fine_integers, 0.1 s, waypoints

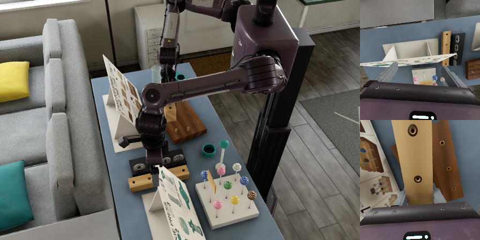R 413 -73 121, 0 0 -100, -100 -5 0, 50. L 498 476 362, 0 0 -100, 0 -100 0, 110. Base. Camera 495 1140 1257, -8 -69 -71, -100 10 2
41316,-7268,12082,22702,-21698,-37,4980,49794,47594,36166,31404,-1,-41,11000,0,0,0

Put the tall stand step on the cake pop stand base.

40843,-3766,11418,24810,-19081,-21,3900,49805,47555,36179,31412,-1,-20,11000,49,-24,-4
